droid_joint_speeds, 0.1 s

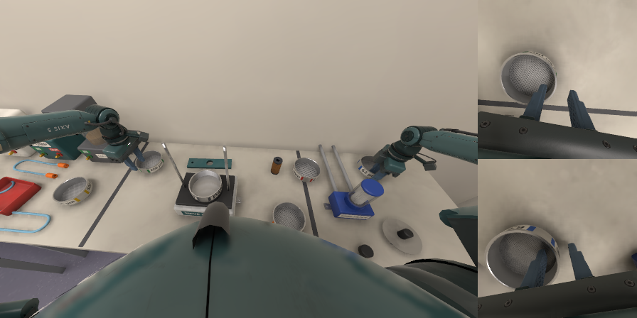R joints 71 76 -100 67 97 -61 -67, 400 -589 26, 1 0 -100, -84 55 -1, 36. L joints 90 46 -115 74 -83 67 -82, 533 332 78, -1 0 -100, -95 32 1, 36. Torso joints 433. Base. Head -7 50. Camera 106 -9 557, 64 -8 -77, -12 -99 0

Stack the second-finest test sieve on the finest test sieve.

[0.00, 0.00, 0.00, 0.00, 0.00, -0.01, 0.00, 1.00, 0.00, 0.00, 0.00, 0.00, 0.00, 0.00, 0.00, 0.67, 0.000, 0.000, 0.000, 0.00, 0.00, 0.00]
